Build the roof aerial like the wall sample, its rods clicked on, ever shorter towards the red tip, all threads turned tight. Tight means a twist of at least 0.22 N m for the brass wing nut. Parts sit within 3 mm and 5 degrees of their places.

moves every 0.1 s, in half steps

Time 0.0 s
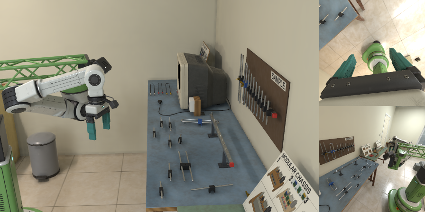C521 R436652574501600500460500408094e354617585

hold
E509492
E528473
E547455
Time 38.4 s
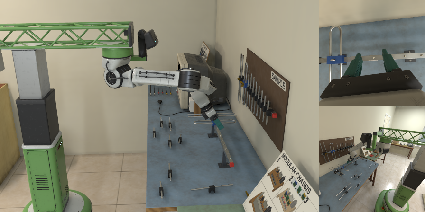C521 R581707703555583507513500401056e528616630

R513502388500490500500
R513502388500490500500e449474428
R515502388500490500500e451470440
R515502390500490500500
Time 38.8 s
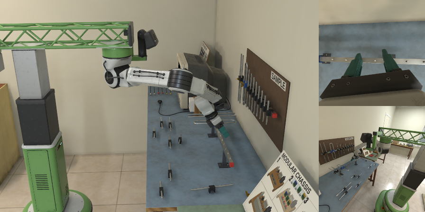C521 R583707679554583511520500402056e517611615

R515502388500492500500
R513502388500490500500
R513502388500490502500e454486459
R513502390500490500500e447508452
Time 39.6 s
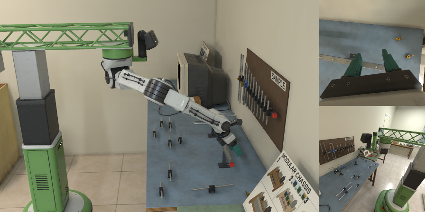C521 R588708635551584517532500405056e493618593

R513504390500488498500
R511510390500490498500
R513510390500490500500
R514524396498490500500
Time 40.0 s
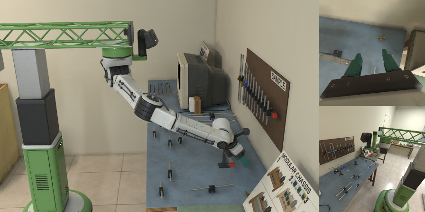C521 R591710608550584522540501408056e484634590

R512542407498490498500
R507568434500490498500
R503588461500490500500
R502584486498492500500
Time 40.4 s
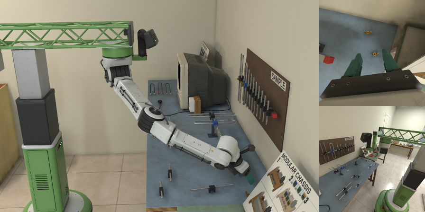C521 R593723593548584526547501412056e488649596

R502564498
R500536502498498500500
hold
hold
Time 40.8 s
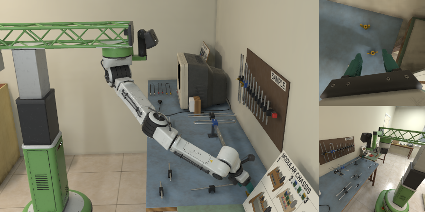C521 R593732593547584527549500413056e490655600

hold
hold
R509520503500498500500
R515540505
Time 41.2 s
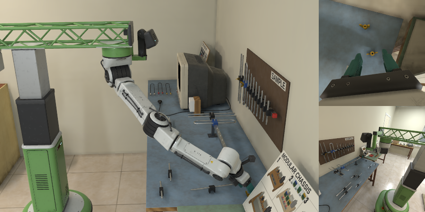C521 R594735593547584527550500413056e492656601

R516546509500498500500
R511536506
R505520503
hold
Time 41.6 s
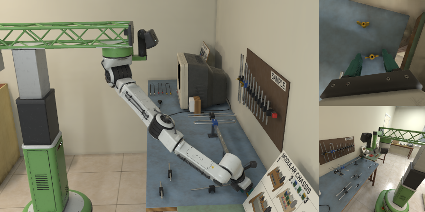C521 R596741594547584527550500413056e498661609

R500500500
R500500502500500500469
hold
hold
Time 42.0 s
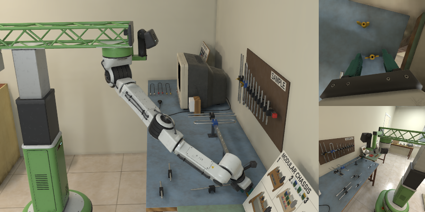C521 R596741594547584527550500413051e498661609

hold
hold
hold
hold
hold
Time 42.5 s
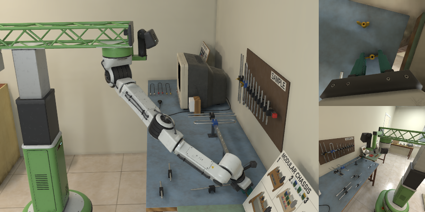C521 R596741594547584527550500413035e497661609

R500474500
R500446500
R500418498
R499404506
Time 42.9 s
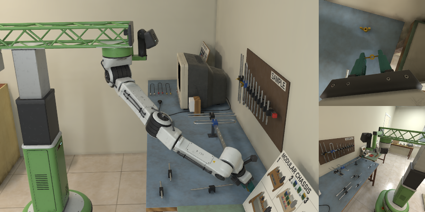C521 R596731594547584527550500413035e494655602

R496398523
R493404542
R491424566
R489446587
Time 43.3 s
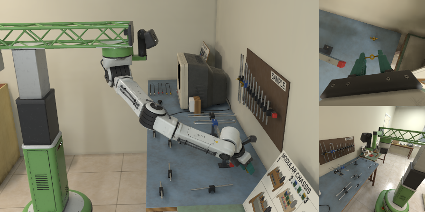C521 R595712603547584527550500413035e488641594

R485468602e493448485
R484480606
R484490608
R486492608
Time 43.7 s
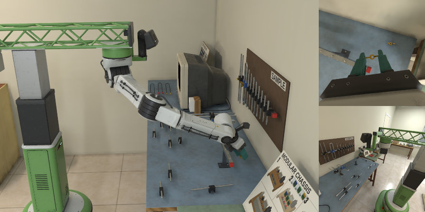C521 R592707625547584527550500413035e488630592

R486494608
R485494610
R485494610
R484492608
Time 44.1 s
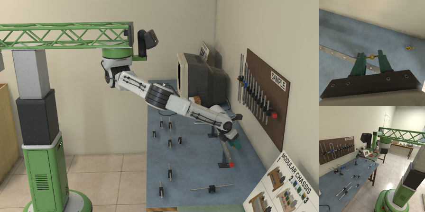C521 R589706648547584527550500413035e497620596

R484492608
R484492608500500500500
R484494608
R484494608
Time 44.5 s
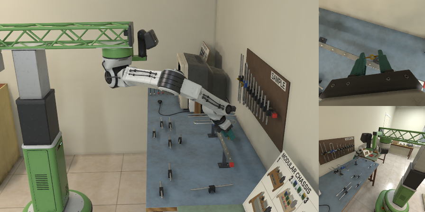C521 R586705671547584527550500414035e510608608

R486494608
R487492610
R485492610
R484494608
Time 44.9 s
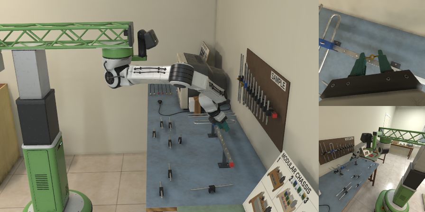C521 R584704694547584527550500414035e521606621

R484494608e542512564
R484494608e541510570
R485494610e540512578
R484494608e536514579
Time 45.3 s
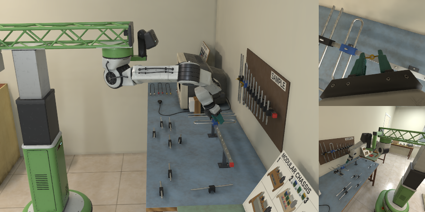C521 R581703717547584527550500413035e530609635

R484492608e533516584
R484494608e530514588
R484494608e523510587
R484494606e520514592
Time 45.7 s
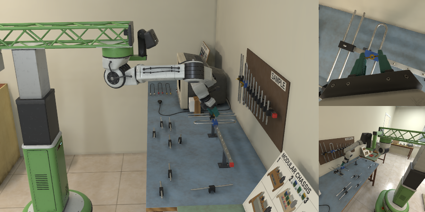C521 R578701741547584527550500413035e537612654

R484496604e514514589
R487496598
R489504575
R493506552
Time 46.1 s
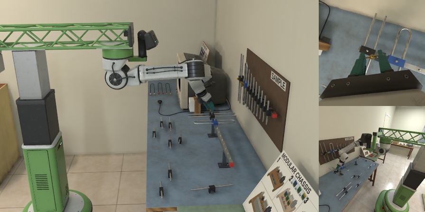C521 R576701760547584527550500413035e539615671

R497506527
hold
hold
hold
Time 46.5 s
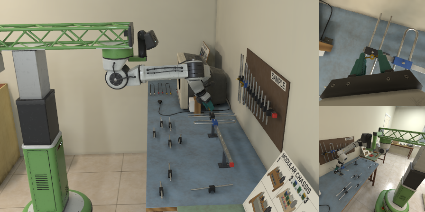C521 R575702764547584527550500413035e539617674

hold
R511506506
R520514513
R519520513
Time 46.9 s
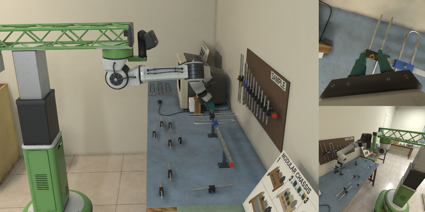C521 R577704765547584527550500413035e539618676

R510520508
R504512501
R502504500
hold
hold
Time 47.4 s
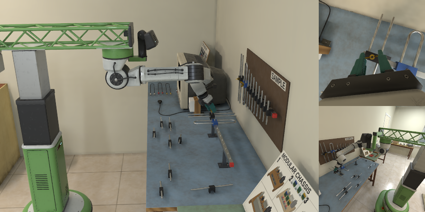C521 R579707766547584527550500413035e539621677

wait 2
R500500500
R500504500
R500508500
R500512498
R500500500
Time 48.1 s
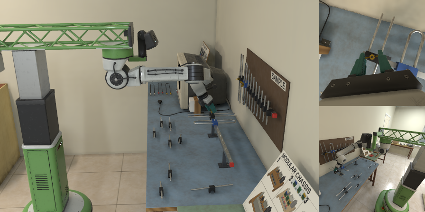C521 R579707766547584527550500413035e539621677

hold
hold
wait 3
R498498500
R498494500
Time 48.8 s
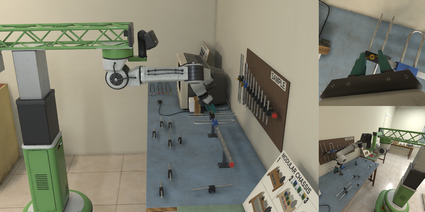C521 R579708766547584527550500413035e539621677

hold
R500496498
hold
R500500500
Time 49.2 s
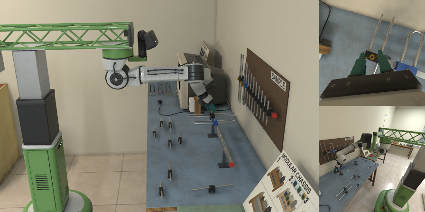C521 R579707766547584527550500413035e539621677

R500502500
R500506500
R500510500
R500512500
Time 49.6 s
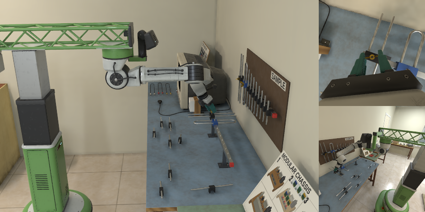C521 R579708766547584527550500413035e539621677

R500498500
hold
R498492500
hold
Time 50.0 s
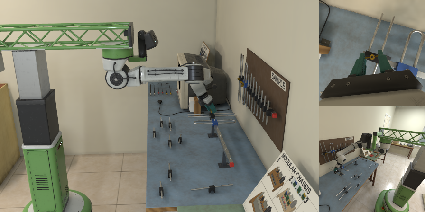C521 R579707766547584527550500413035e539621677

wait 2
R500498500
R500496500
R500494500
hold
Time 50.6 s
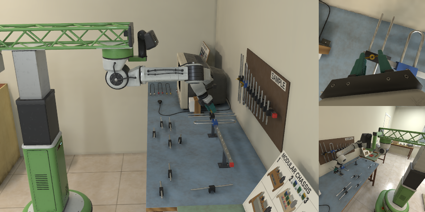C521 R579707766547584527550500413035e539621677

R500500498
R500502500
R500504500
R500508500
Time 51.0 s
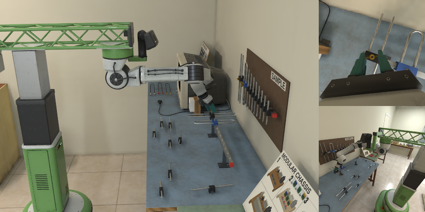C521 R579707766547584527550500413035e539621677

R500512500
R500512500
R500510500
R500498500
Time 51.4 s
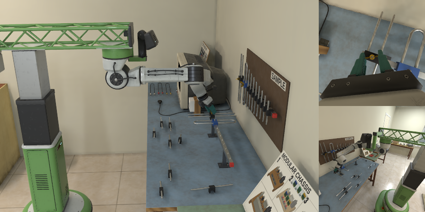C521 R579709766547584527550500413035e539623677

hold
hold
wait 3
R500500500500516500500
R500502500500530500500
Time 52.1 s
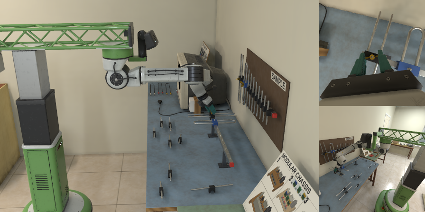C521 R579709766549584523543500410035e539623678

R500502500500536500500
R500502500500538500500
R500502500500538500500
R500502500500536500510
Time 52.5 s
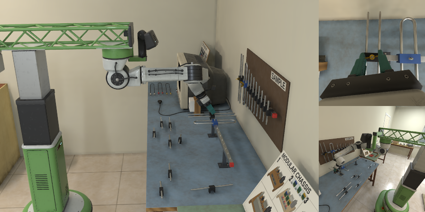C521 R579709766553584509518500402035e539624685

R500500500500524500509
R500498500
hold
R500498500500500502500
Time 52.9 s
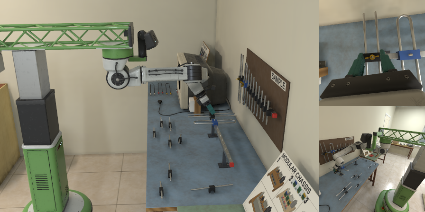C521 R579709766554584505510500401044e538624688

R498500500498500514500
R498500498497500529500
R498498498496500537500
R498498500495500539500
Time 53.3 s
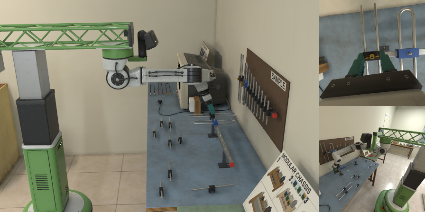C521 R579709765535594504510500401044e538626688

R496500501495500539500
R496500501497500539500
R498500498497500539500
R496500501496500537500
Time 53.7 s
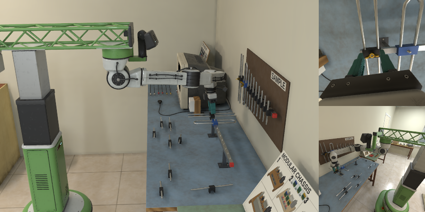C521 R579709765510599501510500401044e537632693

R496500501498500523500
hold
hold
hold
hold
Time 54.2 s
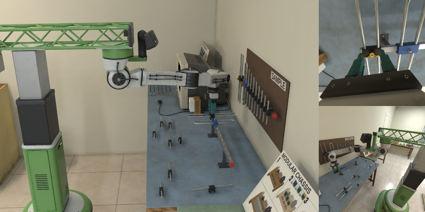C521 R578709766500600500510500401044e536634696

R525498502
R543498505500498500500
R522500512500488500500
R487500517500478500500
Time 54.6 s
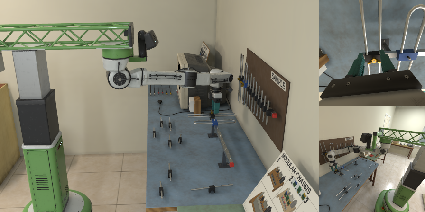C521 R583709767500600500516500401044e534635702

R463500509500474500500
R452500494500474498500
R446500493500474500500
R449498501500474500500
